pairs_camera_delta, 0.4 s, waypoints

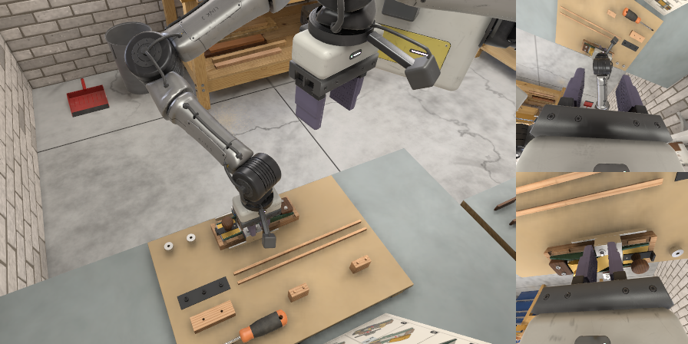R -3 122 847, 0 65 76, -91 31 -27, 21. L 89 -88 476, 0 65 76, -79 47 -40, 52. Base. Camera 808, 0 -65 -76

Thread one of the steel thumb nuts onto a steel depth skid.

R: position x=-74 y=-18 z=-27 rotation rx=+0.2 ry=-13.6 rz=-16.1 grip=+15 | L: position x=+0 y=+0 z=+0 | base forward=+0 left=+0 turn_left=+0.0
